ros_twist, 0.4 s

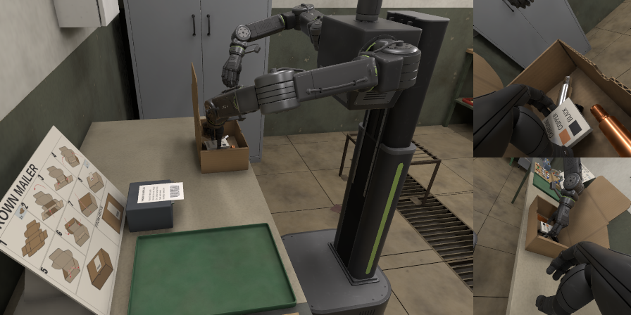R 364 -380 960, 0 1 -100, 50 86 1, 32, tips 12 17 104, 18 62 105, 4 61 105, -11 62 102, -24 63 92. L 476 -109 839, 0 0 -100, -9 100 0, 52, tips 13 -6 105, 20 -70 105, 5 -70 105, -9 -35 48, -18 -34 43. Base. Camera 607 941 1398, -16 -85 -51, -98 18 2

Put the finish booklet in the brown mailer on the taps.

right_twist: {linear: {x: 0.019, y: 0.024, z: 0.027}, angular: {x: 0.06, y: -0.06, z: -0.15}}
right_gripper: {position: 0.031}
right_thumb: {thumb_x: 0.000, thumb_y: 0.000, thumb_z: 0.000}
right_index: {index_x: 0.000, index_y: 0.000, index_z: 0.000}
right_middle: {middle_x: 0.000, middle_y: 0.000, middle_z: 0.000}
right_ring: {ring_x: 0.000, ring_y: 0.000, ring_z: 0.000}
right_little: {little_x: 0.000, little_y: 0.000, little_z: 0.000}
left_twist: {linear: {x: 0.000, y: 0.002, z: 0.115}, angular: {x: 0.00, y: 0.00, z: 0.00}}
left_gripper: {position: 0.063}
left_thumb: {thumb_x: 0.000, thumb_y: 0.016, thumb_z: 0.000}
left_index: {index_x: 0.000, index_y: -0.020, index_z: 0.000}
left_middle: {middle_x: 0.000, middle_y: -0.017, middle_z: 0.000}
left_ring: {ring_x: 0.000, ring_y: -0.001, ring_z: 0.003}
left_little: {little_x: -0.001, little_y: 0.000, little_z: 0.003}
cmd_vel: {linear: {x: 0.000, y: 0.000}, angular: {z: 0.000}}
